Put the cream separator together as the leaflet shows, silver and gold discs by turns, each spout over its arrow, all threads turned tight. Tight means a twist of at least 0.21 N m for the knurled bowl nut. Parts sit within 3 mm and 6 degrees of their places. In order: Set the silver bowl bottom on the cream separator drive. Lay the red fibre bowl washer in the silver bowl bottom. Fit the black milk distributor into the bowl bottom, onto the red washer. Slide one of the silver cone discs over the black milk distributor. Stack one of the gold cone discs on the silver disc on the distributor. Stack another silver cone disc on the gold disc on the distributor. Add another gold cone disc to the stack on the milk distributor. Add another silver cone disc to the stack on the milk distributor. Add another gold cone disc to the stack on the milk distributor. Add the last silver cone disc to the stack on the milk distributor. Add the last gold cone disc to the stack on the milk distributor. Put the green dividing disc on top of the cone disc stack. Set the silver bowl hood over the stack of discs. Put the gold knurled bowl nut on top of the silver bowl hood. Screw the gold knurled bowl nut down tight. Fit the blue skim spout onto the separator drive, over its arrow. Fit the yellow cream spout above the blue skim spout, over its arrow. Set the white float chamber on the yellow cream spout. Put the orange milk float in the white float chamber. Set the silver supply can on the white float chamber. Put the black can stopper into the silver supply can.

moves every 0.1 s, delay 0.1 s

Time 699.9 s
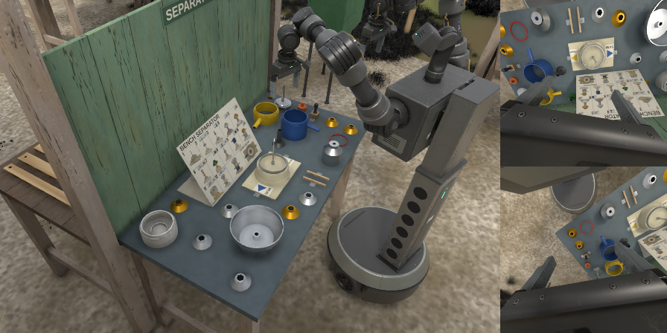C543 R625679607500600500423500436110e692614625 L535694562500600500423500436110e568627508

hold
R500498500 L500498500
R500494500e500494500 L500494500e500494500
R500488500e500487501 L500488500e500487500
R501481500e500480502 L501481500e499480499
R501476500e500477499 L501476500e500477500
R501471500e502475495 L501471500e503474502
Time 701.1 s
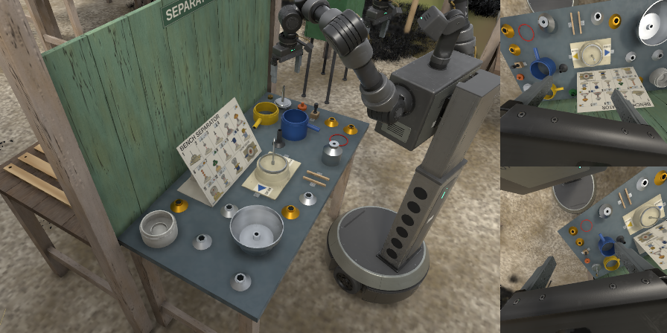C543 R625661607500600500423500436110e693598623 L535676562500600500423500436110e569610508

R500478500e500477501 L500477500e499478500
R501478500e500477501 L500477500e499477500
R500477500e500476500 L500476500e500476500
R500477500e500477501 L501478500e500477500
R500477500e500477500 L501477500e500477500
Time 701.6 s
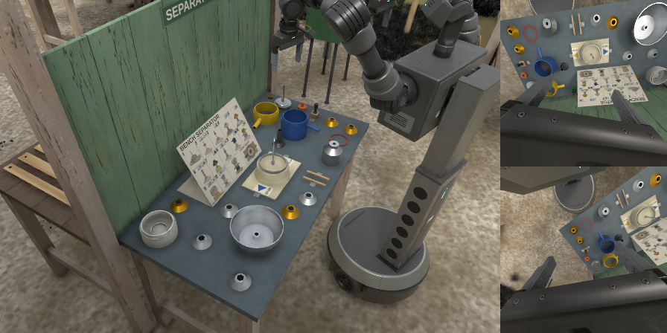C543 R625650607500600500423500436110e693586623 L535665562500600500423500436110e569599508

R501477500e500477500 L500477500e500477500
R501477500e500477500 L500476500e500477500
R500477500e500477500 L500477500e500477500
R500478500e499477502 L500478500e499478499
R500483500e498478505 L500483500e496480498
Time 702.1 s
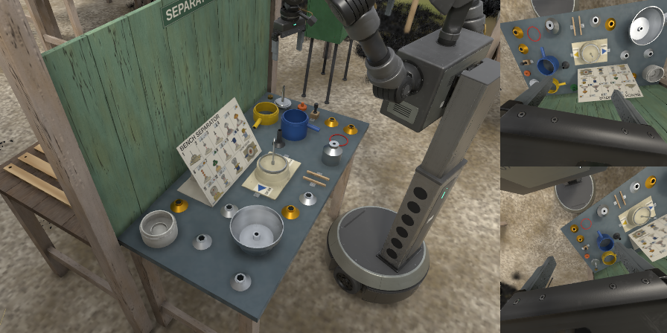C543 R625639607500600500423500436110e693575623 L535654562500600500423500436110e569588508

R500489501e498484506 L500489500e496486498
R500495501
hold
hold
hold
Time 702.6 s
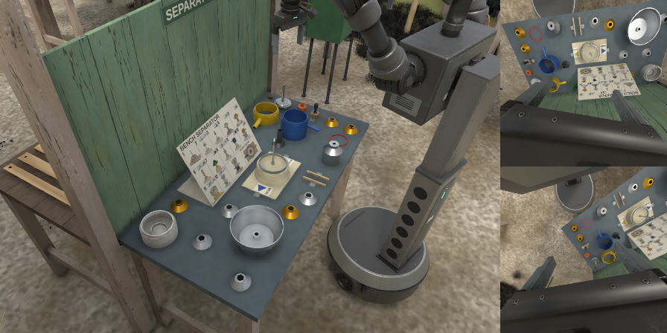C543 R625634607500600500423500436110e692569625 L535649562500600500423500436110e568582508

L501499500
hold
hold
L500500500501502500500
L499501499501504500500
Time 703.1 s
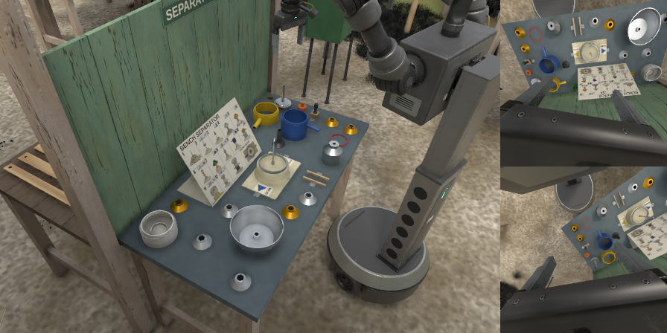C543 R625634607500600500423500436110e693569625 L535649562500600500423500436110e568582508

L498501497502507500500
L497502495503510500500e502502489
L497503494505513500500e503503485
L497505493506516500500e502504482
L496506493507518500500e501506479
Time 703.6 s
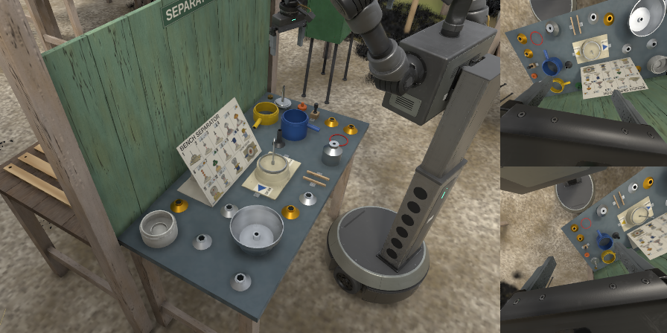C543 R625634607500600500423500436110e693569625 L534650560500600504415503447110e568583504

L496506493508521500500e501507477
L497508493509524501500e501510475
L498509494511527502500e501512473
L499511495512530503500e501514470
L500511496514532504500e501516469
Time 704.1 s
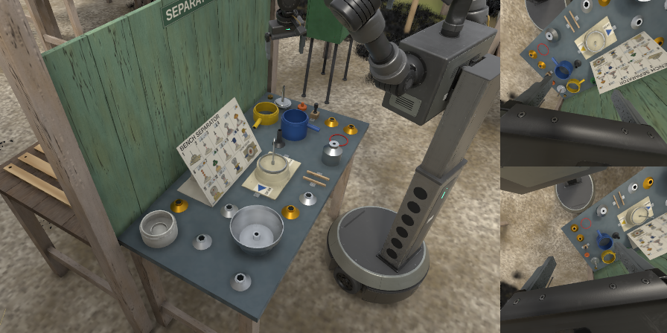C543 R625634607500600500423500436110e693569625 L532654557504598518402507482110e569587492

L502512498515534506500e501519469
L505513500517536507500e500522468
L508514503520539509500e499525467
L510514506522539511500e498529467
L512514509524539513500e497533469
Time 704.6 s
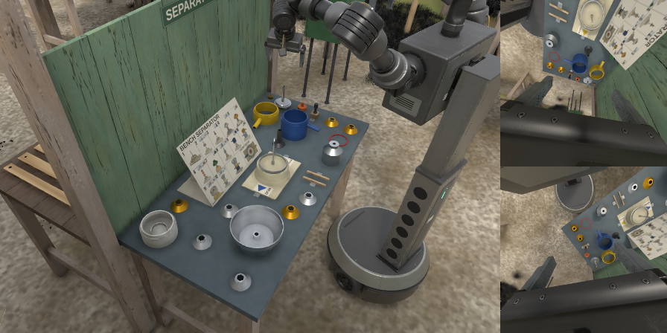C543 R625634607500600500423500436110e693569625 L533660556511591540409493541110e569597477

L515513511526539515500e496537470
L517513513529539517500e493544470
L517515515531535518500e491550472
L515519517530529516500e486556478
L512524518525521512500e483559484
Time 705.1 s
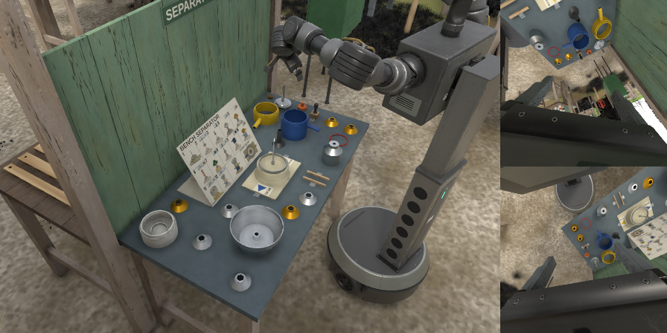C543 R625634607500600500423500436110e693569625 L540667562525571566457447573110e566616462

L508529520519513507500e479559494
L506534522512508502500e476557503
L507538525506506500500e473553512
L510540529502506499500e471547520
L515538532500507500500e471540528
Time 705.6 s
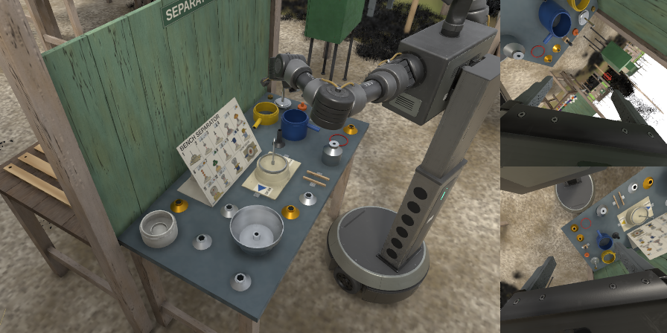C543 R625634607500600500423500436110e692569625 L545681572535552578480423561110e555644461

L519536534498509502500
L522532534497511505500e471526538
Re499499502 L523531532495512507500e472517543
L523528531494514510500e473509547
L521525527493514512500e475498547
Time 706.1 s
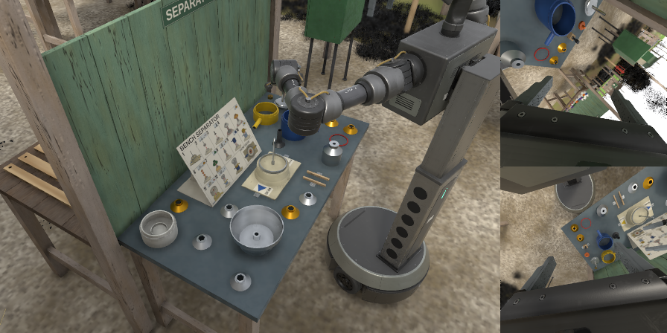C543 R625633607500600500423500436110e692568625 L554699588545556569494424565110e541660478

L518522522492515514500e480492549
L514520518492515516500e482485548
L509517514492514517500e485481545
L504516509491513518500e489474542
L499512505491512519500e493472540
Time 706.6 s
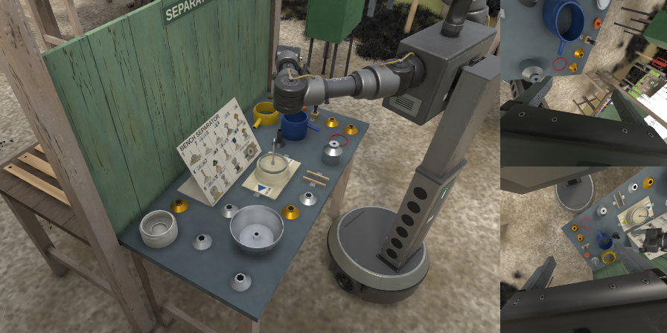C543 R625634607500600500423500436110e692569625 L562710599544575550528436571110e531655501

L493509502491512520500e496469537
L489505500491511520500e499468535
L485503497491510520500e502465531
L482499496492509519500e504467526
L480497495493507518500e506469521
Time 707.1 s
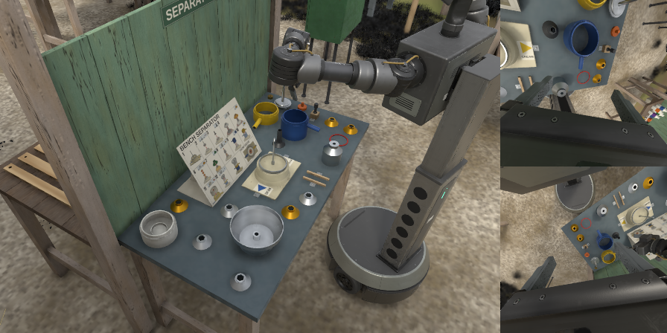C543 R625634607500600500423500436110e692569625 L558714599524592530559461571110e530640519

L479495494493506516500e507471518
L479493493493505515500e508472517
L481492493494505514500e508476515
L483492495495504512500e507479511
L486493495496503510500e506483508
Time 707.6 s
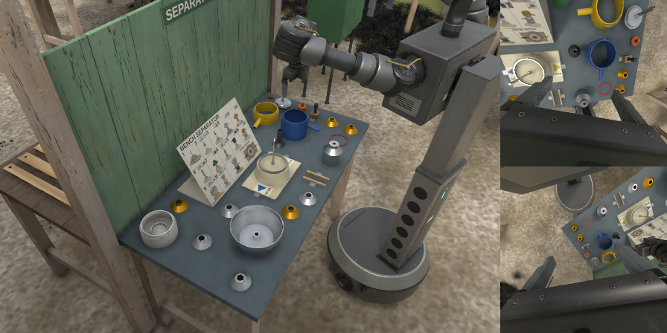C543 R625634607500600500423500436110e692569625 L548712597501598518574487566110e533626527

L488493496497502507500e505488506
L492495497498501505500e504490504
L495497498499500503500
L498499499499500502500
hold
